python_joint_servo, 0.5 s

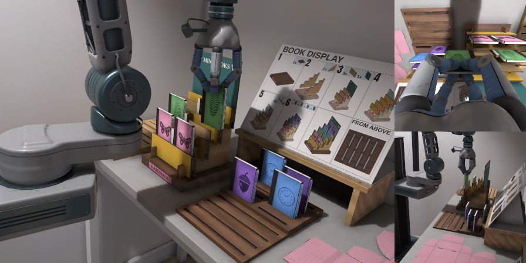R joints 5 -6 -18 116 3 81 -55, 473 -15 297, 2 -1 -100, 60 80 1, 12, tips 0 -15 156, 15 0 157, 0 15 157, -15 0 156. Torso joints 592. Base. Camera 2 -690 492, 50 79 -36, 86 -51 8
arm.servo_j([0.089, -0.110, -0.311, 2.025, 0.049, 1.408, -0.957])
arm.gripper.move(0.012)
arm.move_thumb(0.000, -0.015, 0.156)
arm.move_index(0.015, 0.000, 0.157)
arm.move_middle(0.000, 0.015, 0.157)
arm.move_ring(-0.015, 0.000, 0.156)
torso.move(0.592)
base.move(0.000, 0.000, 0.000)

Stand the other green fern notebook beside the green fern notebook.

arm.servo_j([-0.065, -0.125, -0.283, 2.092, 0.001, 1.317, -0.739])
arm.gripper.move(0.000)
arm.move_thumb(0.000, -0.005, 0.152)
arm.move_index(-0.002, 0.000, 0.148)
arm.move_middle(0.000, -0.002, 0.148)
arm.move_ring(0.001, 0.000, 0.147)
